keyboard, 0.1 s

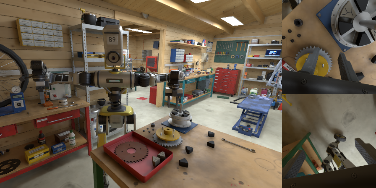R -617 288 890, 0 100 -1, -58 0 82, 110. L 223 326 939, 1 100 -1, 100 -1 -6, 42. Base. Camera 500, 1 26 97, 100 -3 0

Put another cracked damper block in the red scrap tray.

L> d9 r6 w23 e5
